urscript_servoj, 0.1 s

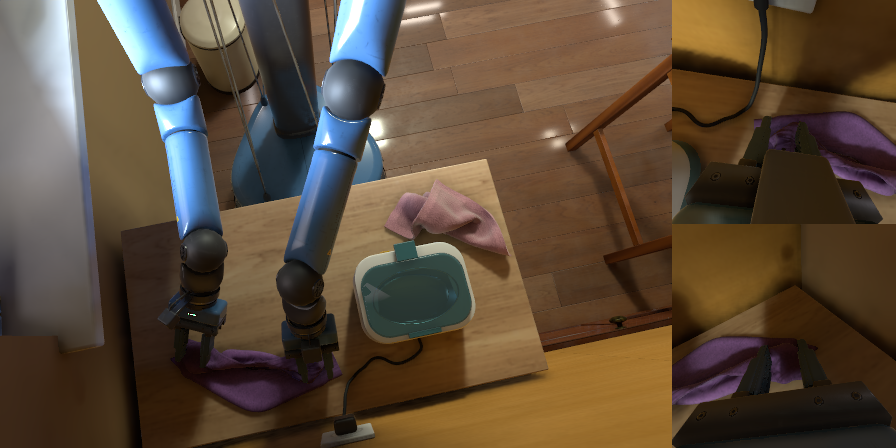R joints -2 9 82 -33 -43 -139, 660 -284 220, 75 -35 -56, -43 -90 0, 38. L joints -28 40 41 -24 -43 38, 734 -59 220, 67 -4 -74, -4 -100 1, 36. Torso joints 833. Base. Camera 678 -6 1151, -23 4 -97, 20 98 0
servoj([-0.0267, 0.1566, 1.4392, -0.5771, -0.7580, -2.4244]) # right
rq_move(152) # right
servoj([-0.4859, 0.6987, 0.7091, -0.4219, -0.7591, 0.6559]) # left
rq_move(157) # left
set_torso([0.833])
set_base([0.000, 0.000, 0.0000])

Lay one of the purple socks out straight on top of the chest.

servoj([-0.0318, 0.0808, 1.5934, -0.5359, -0.8041, -2.4861]) # right
rq_move(139) # right
servoj([-0.4888, 0.6671, 0.8349, -0.3883, -0.8456, 0.6078]) # left
rq_move(149) # left
